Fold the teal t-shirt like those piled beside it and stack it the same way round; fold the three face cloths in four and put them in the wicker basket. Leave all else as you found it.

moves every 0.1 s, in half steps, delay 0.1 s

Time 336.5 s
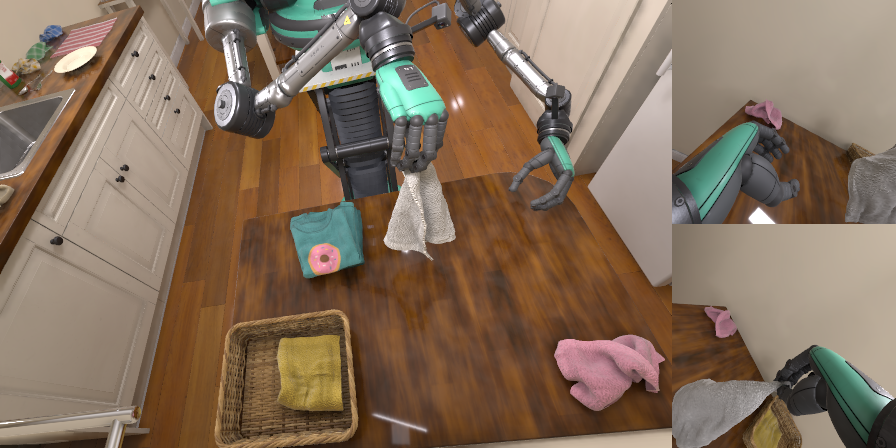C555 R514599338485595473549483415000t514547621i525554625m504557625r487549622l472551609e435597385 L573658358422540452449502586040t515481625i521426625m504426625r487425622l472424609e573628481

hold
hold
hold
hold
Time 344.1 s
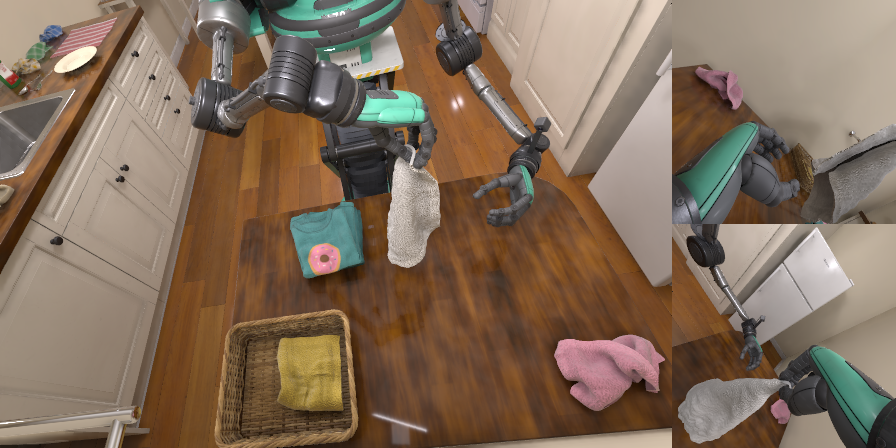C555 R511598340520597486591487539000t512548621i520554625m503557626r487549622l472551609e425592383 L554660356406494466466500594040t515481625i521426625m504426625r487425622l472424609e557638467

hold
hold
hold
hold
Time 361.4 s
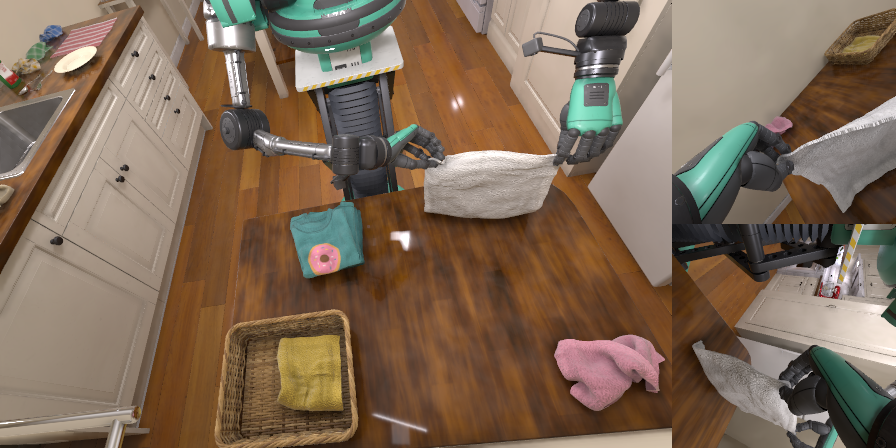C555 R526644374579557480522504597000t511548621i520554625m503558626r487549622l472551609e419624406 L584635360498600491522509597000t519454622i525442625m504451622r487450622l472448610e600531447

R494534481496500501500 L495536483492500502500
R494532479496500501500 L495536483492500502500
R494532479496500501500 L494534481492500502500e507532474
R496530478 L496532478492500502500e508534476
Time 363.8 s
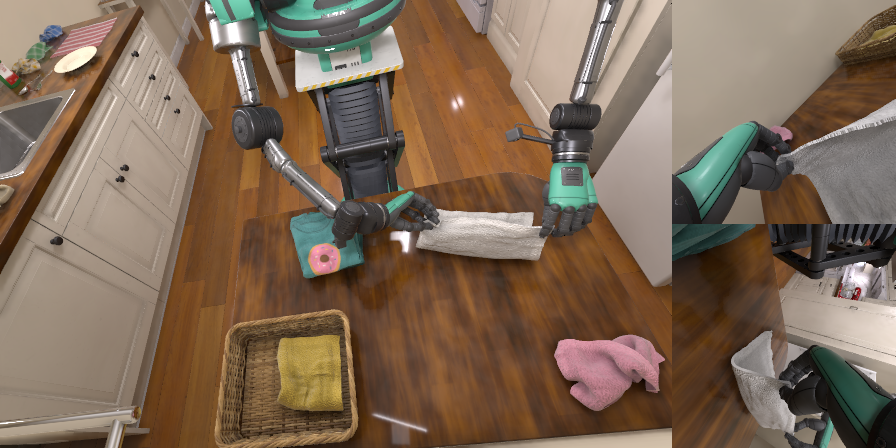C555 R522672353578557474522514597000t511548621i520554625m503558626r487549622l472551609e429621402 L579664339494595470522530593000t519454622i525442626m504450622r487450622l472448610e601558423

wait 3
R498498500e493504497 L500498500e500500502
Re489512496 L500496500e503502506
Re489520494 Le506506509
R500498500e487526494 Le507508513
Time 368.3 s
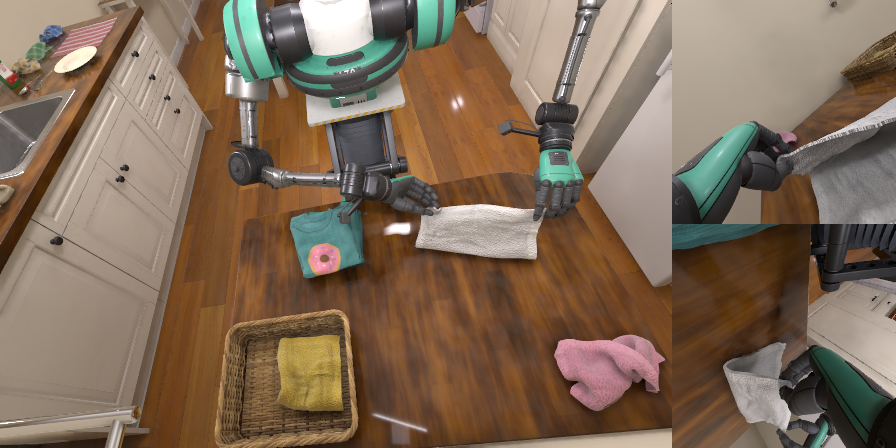C555 R524676365578542455519554582000t511548621i520554625m503558626r487549622l472551609e411653403 L582671353487583446519555581000t519454622i525442626m504450622r487450622l472448610e610580449

R504516522484498501500 L506524523492500502500
R502518520486498501500 L504526522492500502500
R501518518486498501500 L504526520494500501500
R501518516486498501500 L503526518494500501500
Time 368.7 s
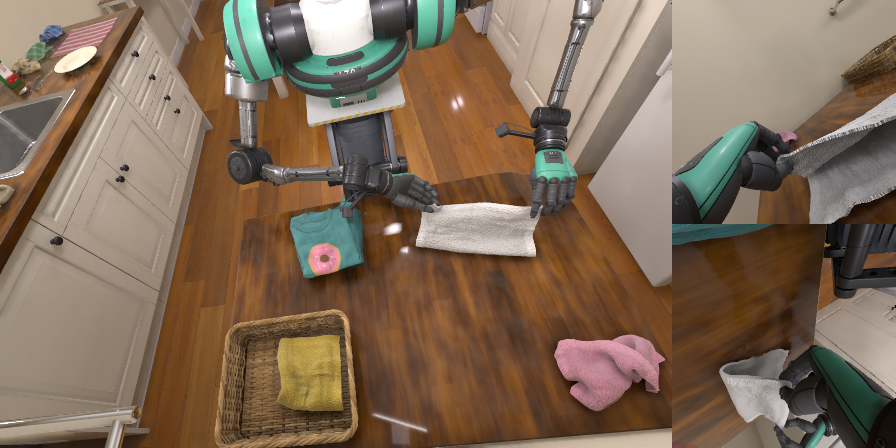C555 R525679369579537451517564575000t511548620i520554625m503558626r487549622l472551609e409654406 L584676358486579441518561577000t519454622i525442626m504450622r487450622l472448610e611584450

R503516514488498500500 L503526516494500501500
R502514512490498500500 L503526516494500501500
R502514510492498500500 L502524512
R500512508494500501500 L502522510498500500500
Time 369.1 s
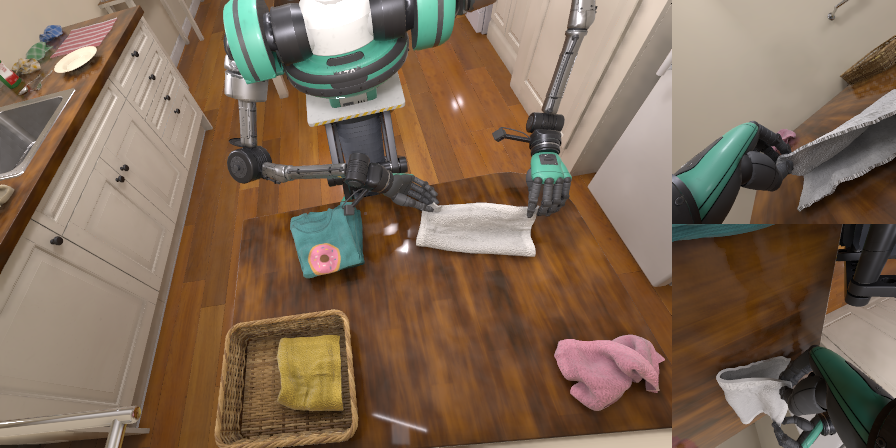C555 R525683372579533449516570569000t511548620i520554625m503558626r487549622l472551609e408655409 L584681362485577437517564575000t519454622i525442626m504450622r487450622l472448610e612591452

R499512506494500501500 L503520507
R501510506 L501518506498500500500
R501510506496500501500 L501516504
R501508504 L501514504
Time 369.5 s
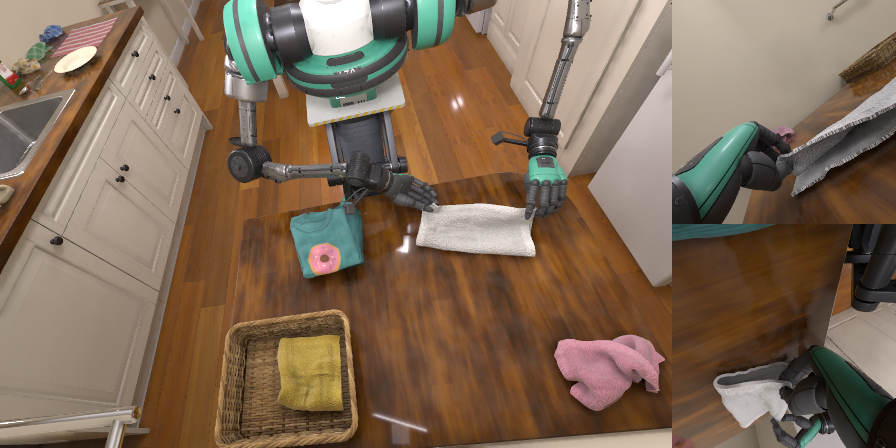C555 R526685374579531448516573567000t511548620i520554625m503558626r487549622l472551609e407656410 L585686363485576436517565574000t519454622i525442626m504450622r487450622l472448610e612596453

R500506502498500500500 L501512504
hold
L500502500
hold
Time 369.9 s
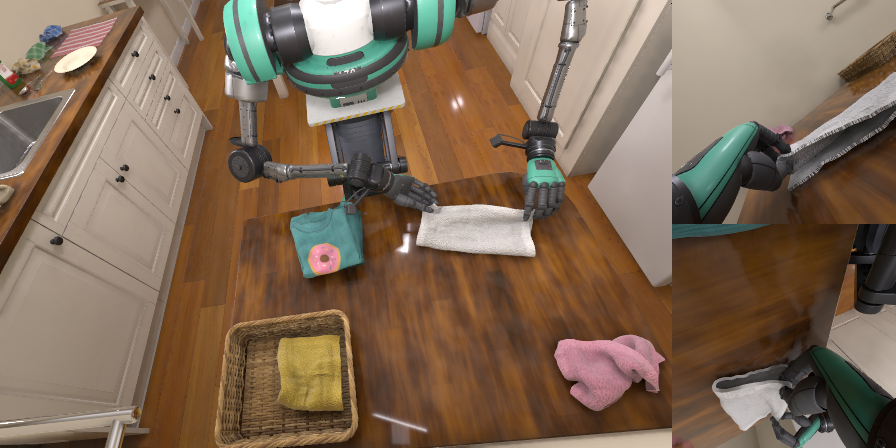C555 R526687374579530447515574565000t511548620i520554625m503558626r487549622l472551609e408656411 L585688364485575436517566574000t519454622i525442626m504450622r487450622l472448610e612598454

hold
R500498498t508523488i500482492m502487494 L500498500t501475486i495521491m501503498r500499500l500499500
R499496496t506510496i500490496m501492496r500504500l500504500 Lt499488495i496513496m500499501r500496500l500496500
R499494496t505492502i502501499m501499498r500508500l500507500 L500496500t496505501i494503499m500492502r500492500l500494500
R499494496t505488504i503503500m501499499 L500496502498500500500t495510503i493500500m500492503l500494500
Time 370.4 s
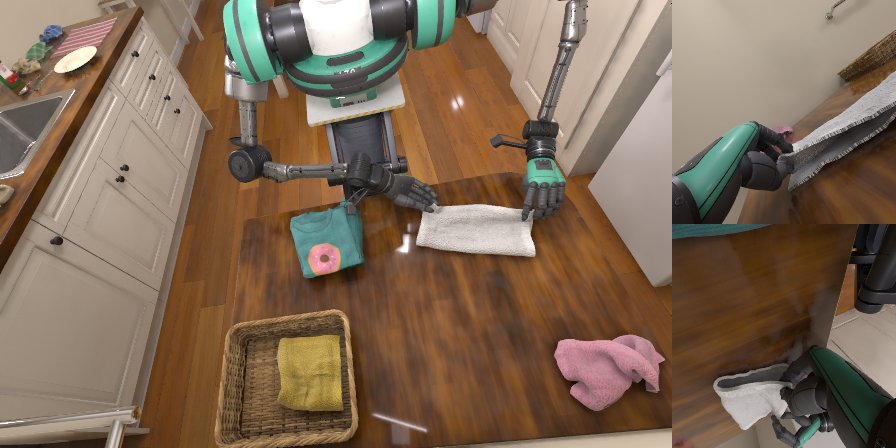C555 R526686374579530447515574565000t510548620i519554625m503558627r487551622l473553609e408656410 L585688364485576436517566574000t519454622i527443626m504450623r487448622l472446610e612598454

Rt505481504i501508500m501503498r500508499l500507500 L502498502t497516502i496496499m500488502r500492500l500492500
R498496498t506484504i500505500m501500499r500504500l500505500 L502498502t498512502i498499499m500494502r500497500l500496500
R496496501t502488501i500509500m501507499r500507500l500507500 L502496502t500510500i499494499m500493500r500494500l500493500
R496496501t500498500i500504500m501504500r500504500 L502496502t501502500i500497500m500499500r500497500l500497500
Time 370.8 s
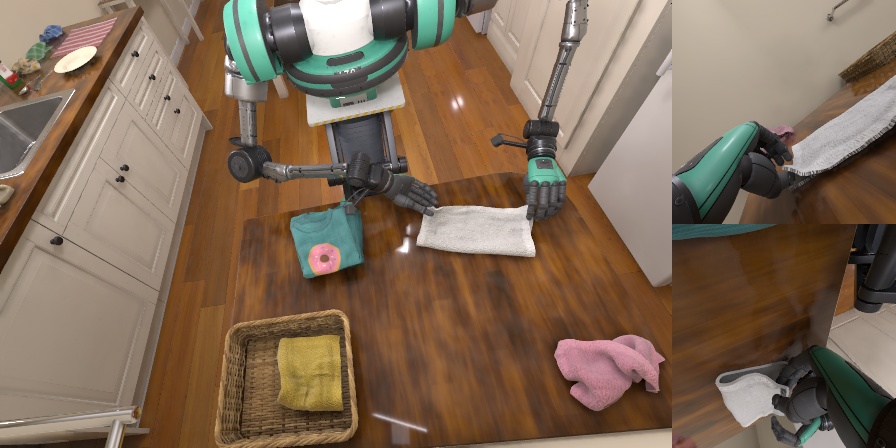C555 R526685373579530447515574565015t516531625i521561625m504561625r487560621l472561609e408656410 L585687364485575436517566573014t514468624i521440625m504438626r487440622l472438610e612598454

R496498503t499497499i500508500m501508499r500507500l500507500 L503498504t501503500i500494501m500496500r500494500l500494500
R496498503t499499500m500505500r500504500 L505498505i500497501m500498500
R495498505t499496500i500508500m500508500r500506500l500506500 L505498507t500504500i500495500m500496500r500495500l500495500
R495496505 L507496507
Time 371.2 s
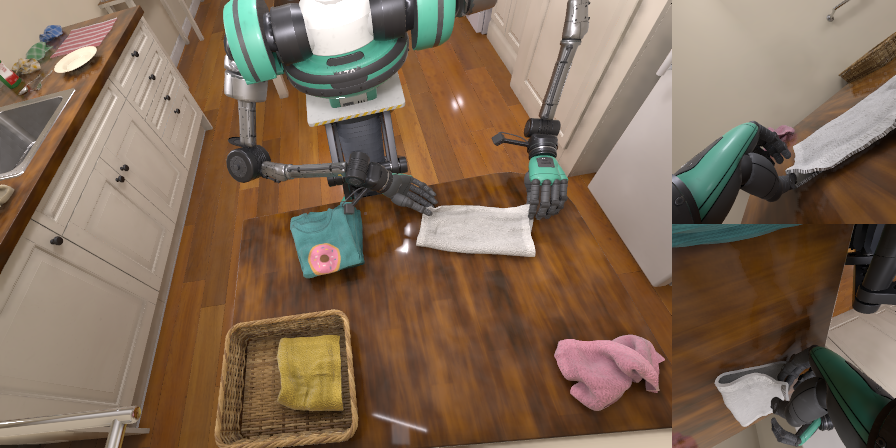C555 R525685373579530447515574565026t515527624i521569625m505568625r487566622l472568609e407656410 L586687365485575436517566573022t515471624i521435626m504435626r487434622l472432610e612597454

R493496505500500502500t500498500 L508496509502498500500m500498500
R493498507502502502500m499502500 L506496509m500498500l500499500
R492498510504502501500t500499500m499500500 L506498511502500500500t500501500m500499500
R490496512504502501500i500499500m499499500 L508498511504500499500
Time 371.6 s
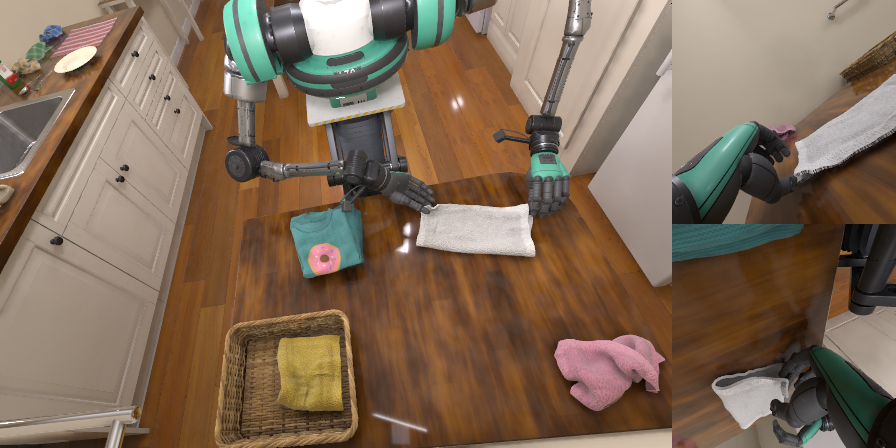C555 R523684375579532447515573566033t515525624i521573625m504573625r487570621l472571609e406656411 L588686367486576436516565574027t515474624i521432625m504432625r487432622l472430610e612594453

R490496514504502501500i500497500m500497500 L509498513
R491498516504502501500t500502500i499500500m500501500r500499500l500499500 L509496513502500500500r500499500l500499500
R489496514502502502500t501507499i500498500m501500500 L509496513502502500500
R489496514502502502500t500501500i500501500m500501500 L509496513504500499500
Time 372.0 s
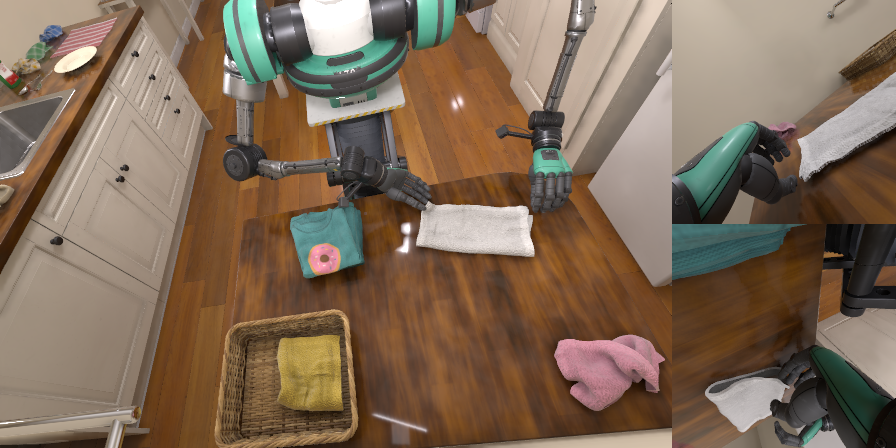C555 R521684378578534447515571568032t515525624i521572625m504572625r487569621l472571609e404656412 L590686369486577438517564575028t515475624i521432625m504432625r487431622l472429610e612591452

R490496512504502501500t500503499i500497500m500498500r500498500l500498500 L510496510504500499500
R490496510506504501500t499495500i500498500m500497500r500501500l500502500 L510496508504500499500
R491490508509510502500r500502500 L509494506506500499500
R493486507511514504500 L507488505508500498500
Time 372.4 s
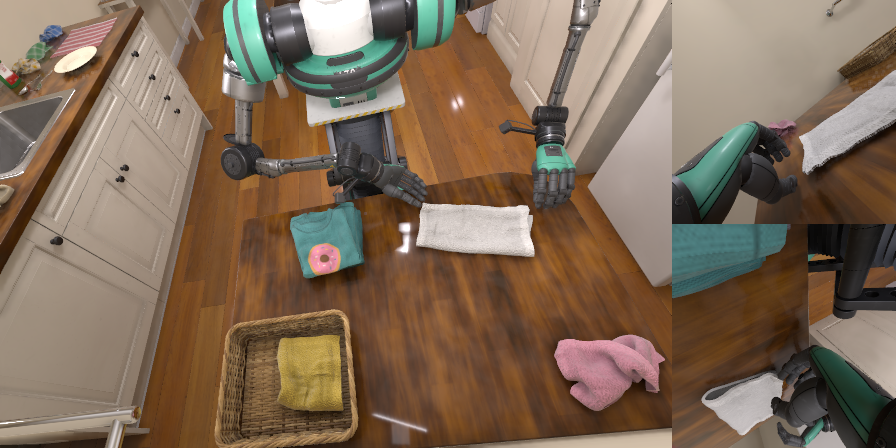C555 R519683380576537446517569570028t515527624i521570625m504571625r487569621l472571609e402656413 L592685371486579440517561577028t515475624i521432625m504432625r487431622l472429610e611587451

R493480507513518506500 L509482504508500498500
R493474507513520506500e514510508 L507478505508500498500
R493470507513520506500 L507474503509500496500
R495468505515520505500 L509470502510500498500
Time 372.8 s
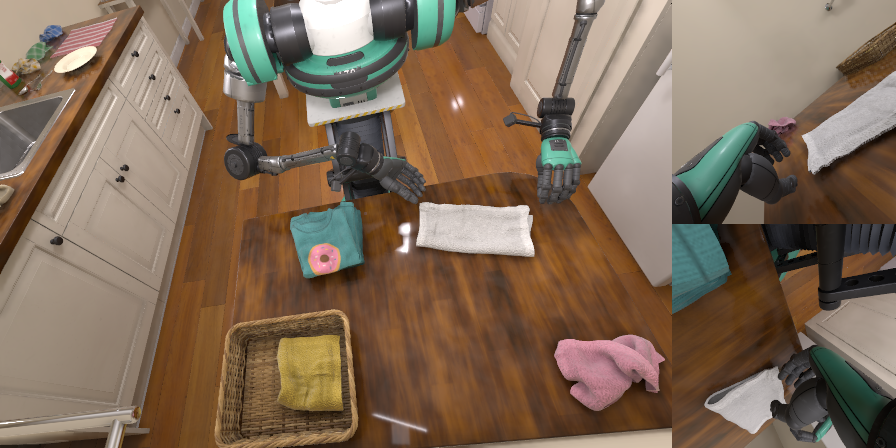C555 R517679382567545441524563574031t515524624i521569625m504570625r487570621l472572609e404657414 L593682373487582445518557581028t515475624i521432625m504432625r487431622l472429610e610580448

R493464503515520505500 L508468500510500498500
R494466503513518504500 L506470501508500498500e482452481
R496478501507512503500 L504480501506500499500
hold
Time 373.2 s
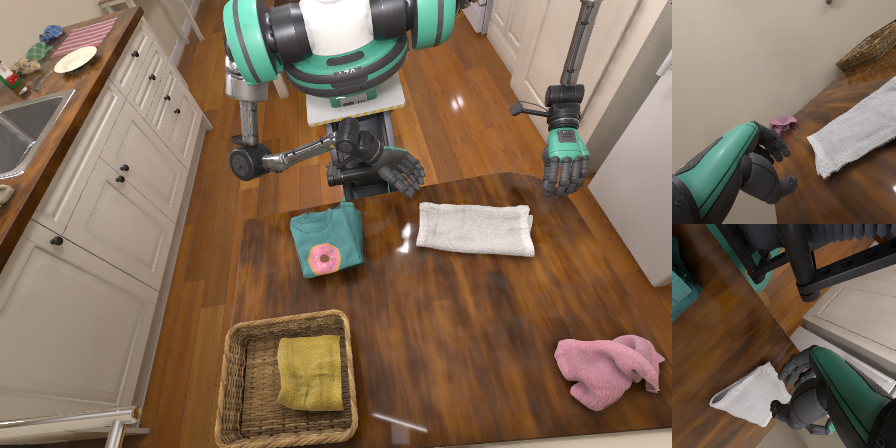C555 R515672382557553437532556576031t515524624i521569625m504570625r487570621l472572609e407658413 L595676373489586450519551584028t515475624i521432625m504432625r487431622l472429610e607570445

hold
hold
R504498499504504499500i500501500m500501500 L502498498t500501500i500499500m500499500
R506496497506508501500t500499500r500501500l500501500 L501494496
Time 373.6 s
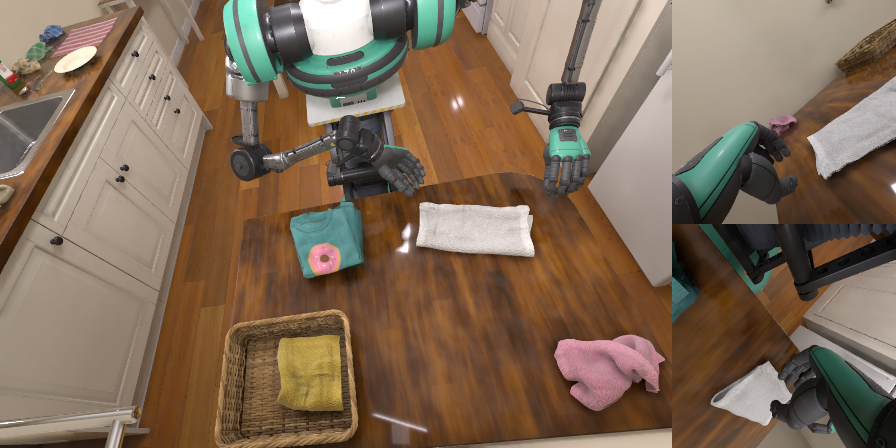C555 R515672382556553437532556576031t515524624i521569625m504570625r487570621l472572609e408658413 L595675373489586451519550584028t515475624i521432625m504432625r487431622l472429610e606568444

R507494497509512502500 L501492494
R507494495511514502500i500501500m500501500r500501500 L501492494r500499500l500499500
R509494494513516502500 L501492494502502500500
R511494494513518502500t501498500i500501500m500501500r500501500l500501500 L500490492
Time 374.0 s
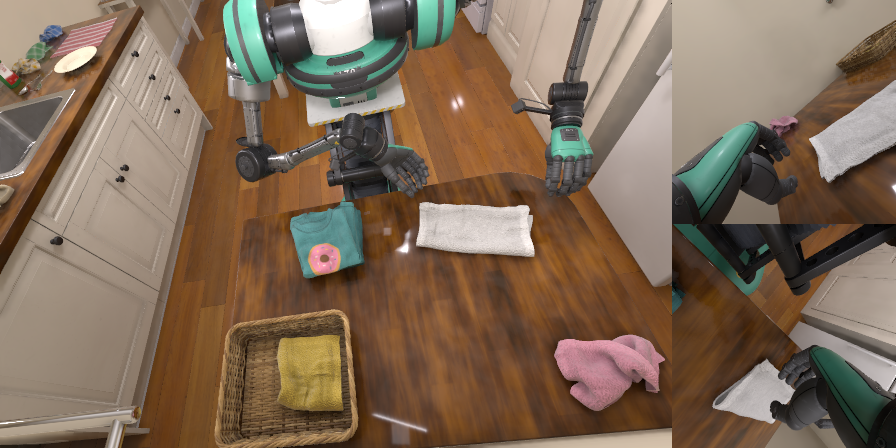C555 R517671381550559436538551577033t514523624i521571625m504571625r487571621l472573609e412658412 L595674372488587451519550584030t515475624i521431625m504431625r487430622l472429610e606568444

R513494493513520502500i500501500 L502490491
R513494491513520504500i500502500m500502500r500502500l500502500 L502488491t500501500i500499500m500499500
R515494491515520503500r500501500 L502488489
R515494491517522503500t500499500r500502500l500502500 L502488489502502498500r500499500l500499500
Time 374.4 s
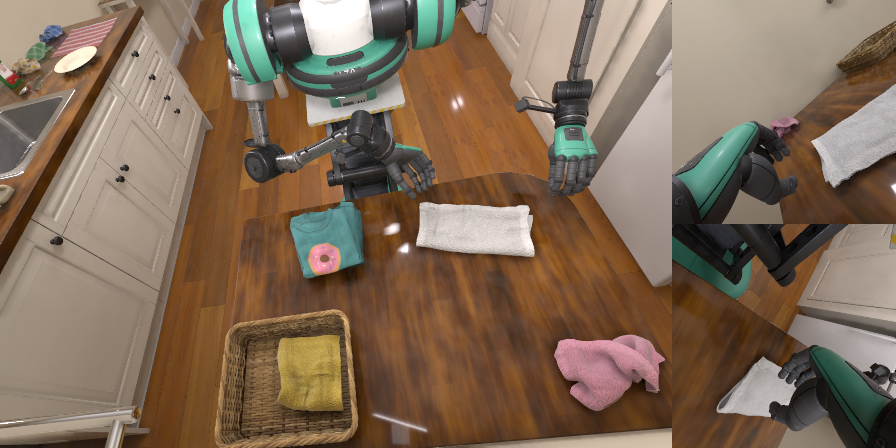C555 R519670379539566436548545575036t515521624i521572625m504572625r487573621l472575609e418659411 L596672370488587452520549585030t515476624i521431625m504430625r487430622l472428610e605566443

R517496491517524503500i500501500r500501500e532498488 L504488489
R519494490517526503500t500498500i500501500m500501500r500502500l500502500e529492480 L502486489t501501500i500499500
R520494488517526503500i500501500r500501500e533492481 L502486489
R520496488519526502500t500498500i500502500m500502500r500502500e537494489 L502486487502500500500m500499500l500499500
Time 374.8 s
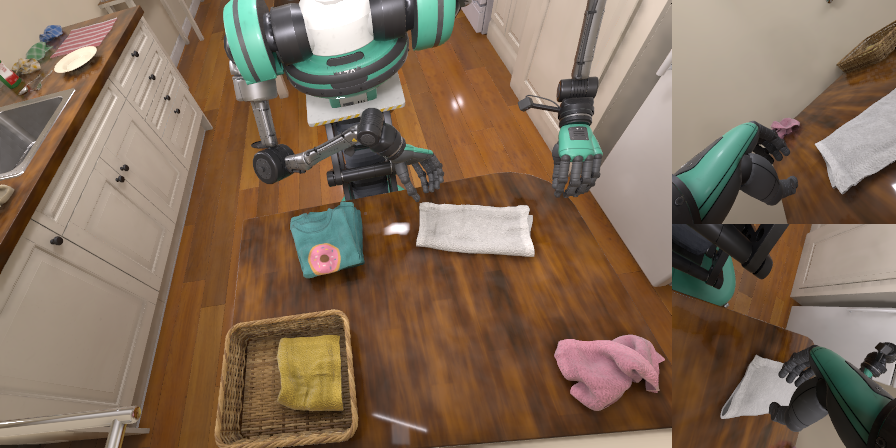C555 R522670377526575439561537571038t515520624i521574625m504574625r487575622l472577609e425659409 L596669368489587453521549585032t515476624i521430625m504430626r487429622l472427610e604564443

R522496488519526502500r500501500e533490483 L504486487t500501500
R522496488519526502500t500498500i500502500m500502500r500502500l500502500e530482476 L504484487502502500500r500499500
R522496488519528502500r500501500e531482480 L502486489
R522496488521528504500t500498500i500502500m500502500r500502500e533484481 L502486489t500501500i500499500m500499500l500499500
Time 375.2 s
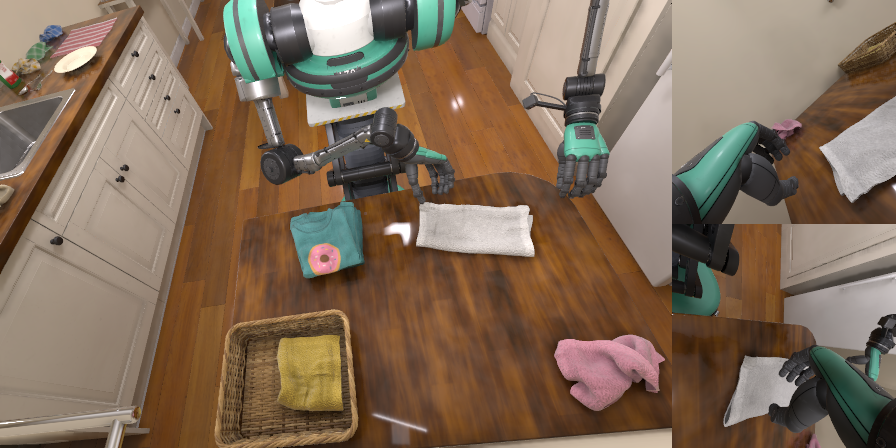C555 R526669375513583446573529562042t515519624i521576625m504576625r487576622l472578610e432656405 L597666365489588454522547585033t515477624i521429625m504429626r487428622l472427610e602561442

R524496487521528504500e536484485 L502484487502500500500
R526498485521528502500t500498500i500502500m500502500r500502500l501502500e531482482 L504484487
R526498485518528501500e523478479 L504484487502502500500
R524498485518528501500t500497500i500502500m500502500r500502500l500502500e518476476 L502486487t500501500r500499500
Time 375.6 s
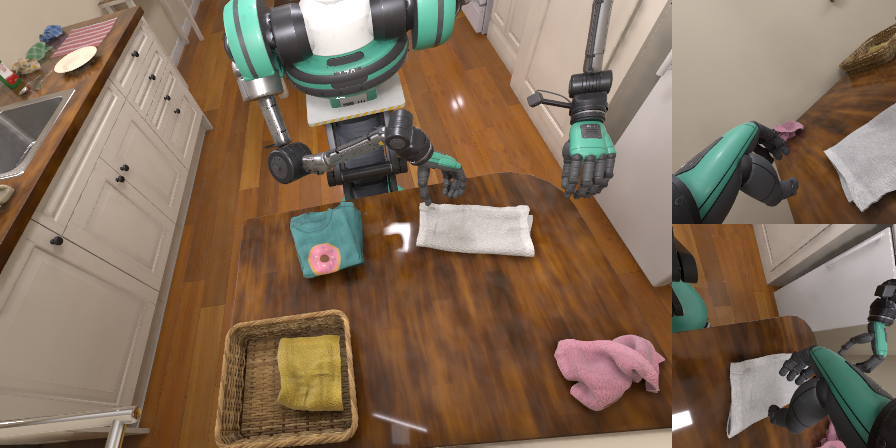C555 R531669372501591459584522550046t515517624i521577625m504578625r487578621l472580610e440652401 L598663363489589455522546586035t515478624i521428625m504428626r487428622l472426610e601559441

R524498485518528497500e512478479 L502484487
R524504485515530493500i500502500m500502500r500502500l500502500e505484483 L504486489502500500500i500499500m500499500l500499500
R524508485513530493500e501486485 L504486489
R524510485513528493500t500498500i500502500m500502500r500502500l500502500e504486487 L502486487502502500500t500501500
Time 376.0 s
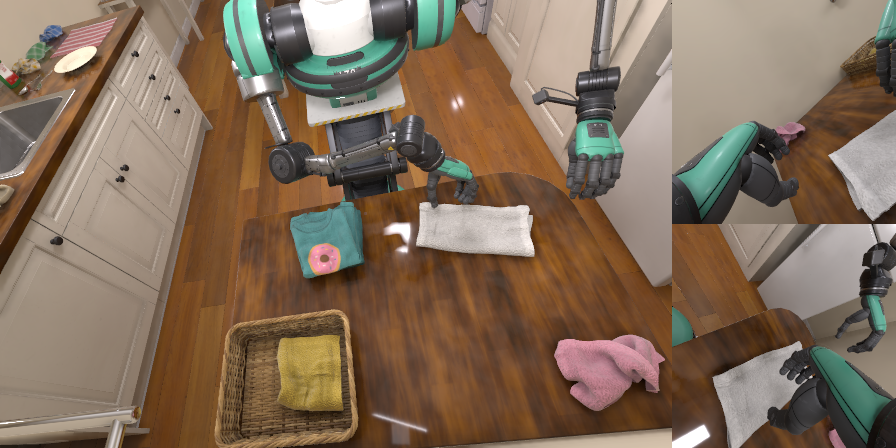C555 R536670370495596471593515533050t515514624i521579625m504580625r487580621l472582610e442648397 L598660360488589456523545586036t515479624i521428625m504428626r487427622l472425610e599557440

R524512487513528491500e502488487 L502486487
R526516487513526491500t500497500i500502500m500502500r500502500l500502500e502488489 L502486489i500499500r500499500l500499500
R524518487513526493500e504488489 L502486489502500500500
R524516487513524493500i500502500m500502500r500502500l500502500e504486489 L502486489t500501500
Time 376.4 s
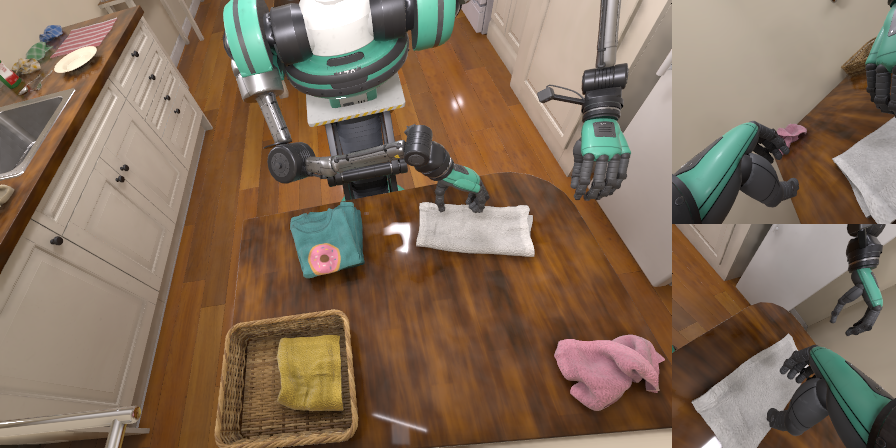C555 R541673367495598482599508515054t515512624i521581625m504581625r487582621l472584610e443645394 L599658358488590457523544586037t515479624i521427625m504427626r487427622l472425610e598555439

R522518488511524494500e502486489 L502490491m500499500
R522518488511522494500t500499500e502486489 L502488491500502500500
R520518490509522494500i500501500e504486489 L502490491
R520516490509520494500t500498500i500501500m500501500r500501500l500501500e504488491 L502490491502500500500
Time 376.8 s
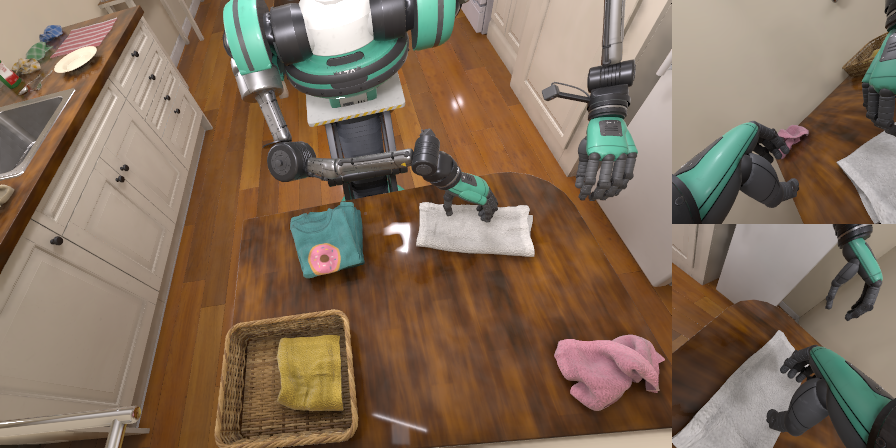C555 R546677365496600491600503498057t515511624i521583625m504583625r487583621l472586610e445642391 L599655356488590458524544587039t515480624i521426625m504426626r487426622l472424610e597554438

R519514492509518494500e505490493 L501490494
R515512493507516495500i500501500m500501500r500502500e506492497 L501492494e502500508
R513512493505514495500e506494499 L501492496500502498500e504502509
R513510493506510497500e506494497 L501494496
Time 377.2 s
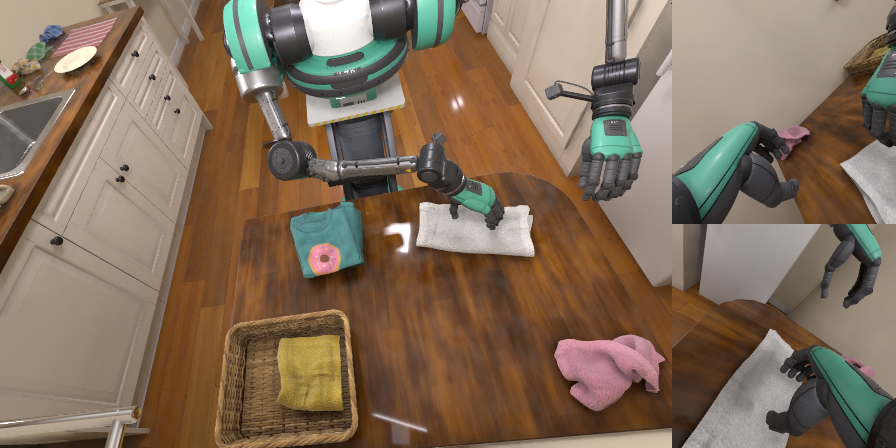C555 R550680363499600498599501485059t515510624i521584625m504584625r487585621l472587610e446639390 L599654354488590459524543587039t515480624i521426625m504426626r487426622l472424610e596553438

R507506497504506497500e504496497
L500498498
hold
hold
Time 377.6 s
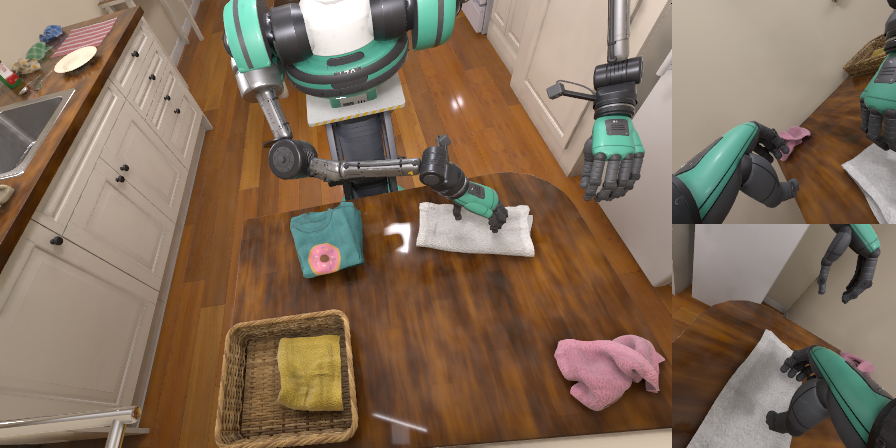C555 R552681363501600500598499481059t515510624i521584625m504584625r487585621l472587610e447638389 L600653353489590459525543587039t515480624i521426625m504426626r487426622l472424610e596553439

hold
hold
R500506500
R500510500e499494494
R498514502e496490491
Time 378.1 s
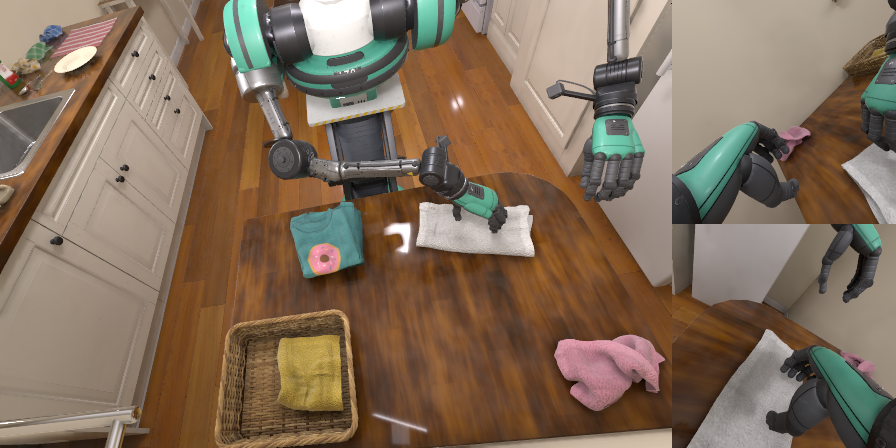C555 R552682363501600500598499481059t515510624i521584625m504584625r487585621l472587610e447639390 L600653354489590459525543587039t515480624i521426625m504426626r487426622l472424610e596553439

R498516500500502502500e497492493
R498520500e499496496
R500522500e499496496
R500520500e497494496
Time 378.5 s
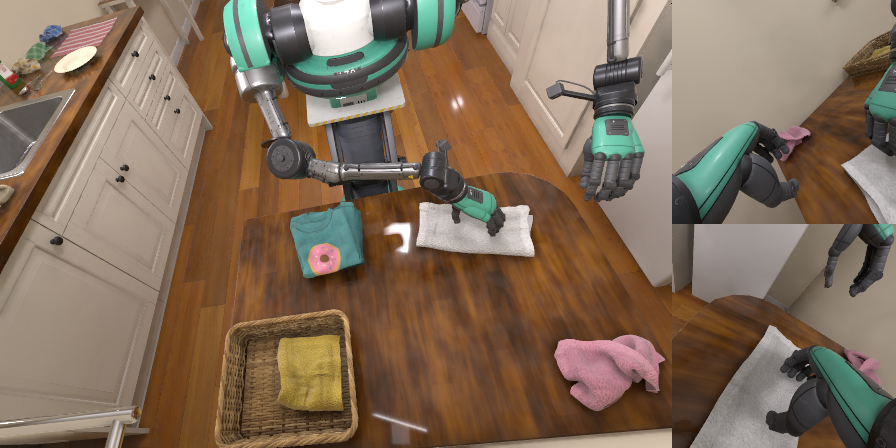C555 R551686363500600500598500480059t515510624i521584625m504584625r487585621l472587610e446637388 L600653354489590459525543587039t515480624i521426625m504426626r487426622l472424610e596553438

R498520500e497494496
R498516500e497494496
R498512500e499494496
R500506500e499496496
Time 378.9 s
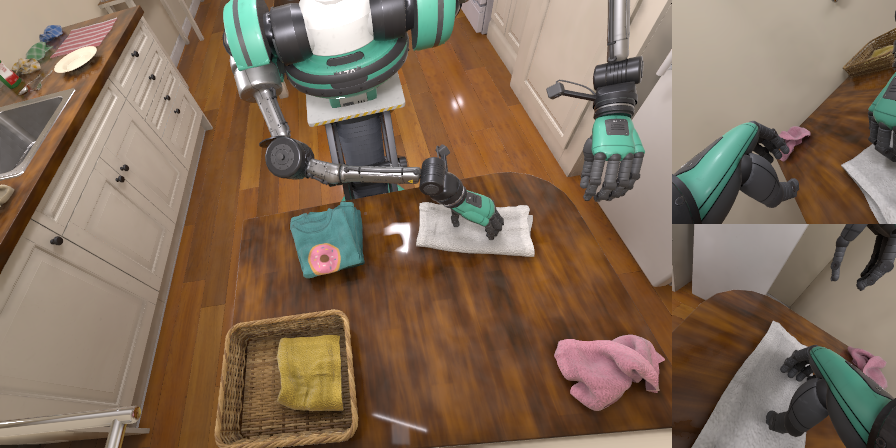C555 R551690363500600500598500480059t515510624i521584625m504584625r487585621l472587610e446636387 L600653354489590459525543587039t515480624i521426625m504426626r487426622l472424610e596553439

R500502500
hold
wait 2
R500502500
R500506500
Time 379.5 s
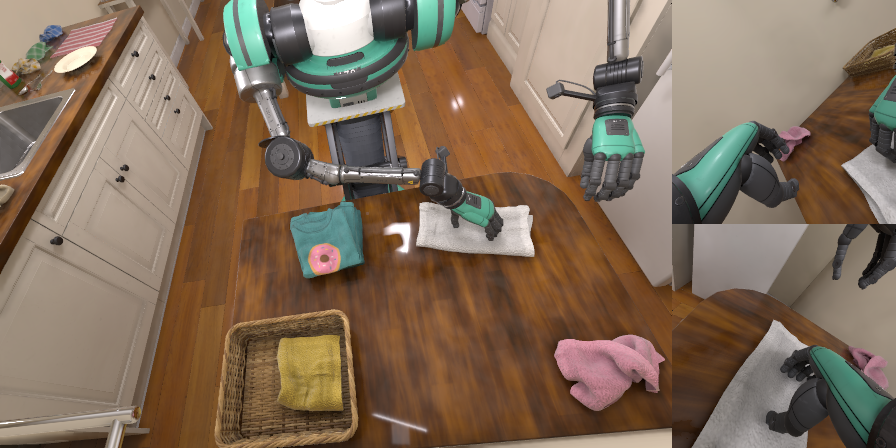C555 R551691363500600500598500480059t515510624i521584625m504584625r487585621l472587610e446635387 L600653354489590459525543587039t515480624i521426625m504426626r487426622l472424610e596553439

R500506500
R500506500
R500508500
R498506500t501500501m500501501
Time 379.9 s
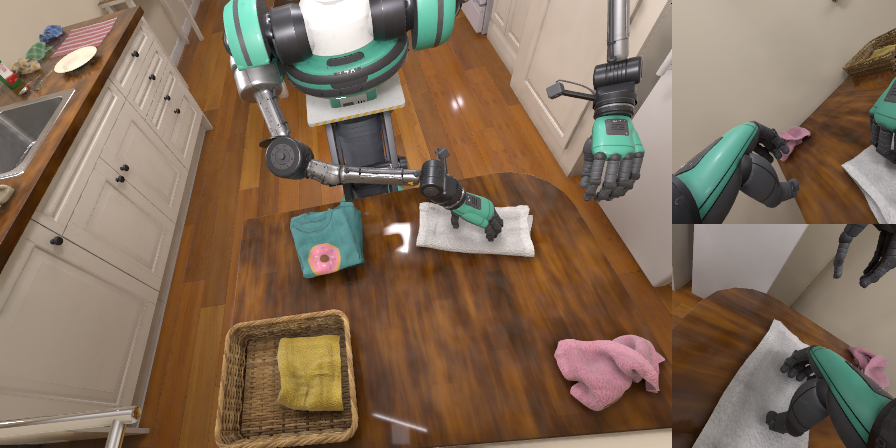C555 R551692363500600500598500480059t515509624i521584625m504584625r487585621l472587610e446636387 L599653354489590459525543587039t515480624i521426625m504426626r487426622l472424610e596553439

Ri499501500m500502501
R498506500t501502501i500500501m500501501r500497500l500498500
Rt501506500i500497500m500499500r500493500l500494500
Rt501511499i500494500m500498500
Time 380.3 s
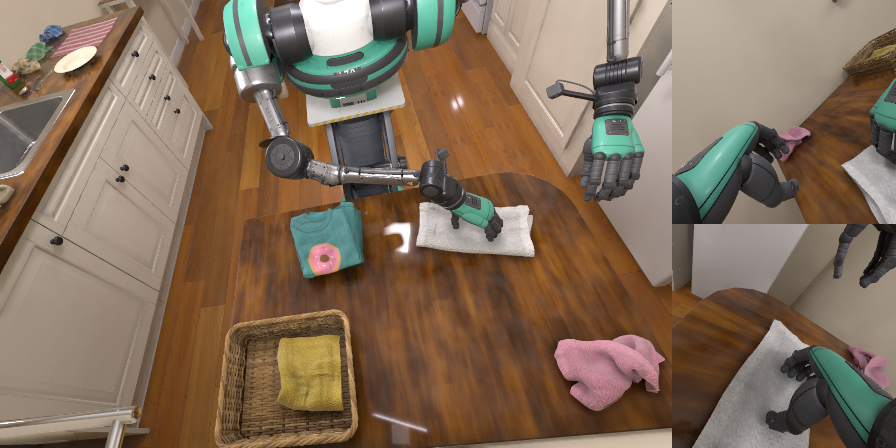C555 R551692363500600500598500480059t515510625i521584625m504584625r487585621l472586610e446636387 L599653354489590459525543587039t515480624i521426625m504426626r487426622l472424610e596553439

R500508500t501516498i500492499m500496499
Rt501518497i500490499m500494499r500497500l500498500
Ri500491499m500494500r500496500l500496500
Rt500506500m500495501r500494500l500494500
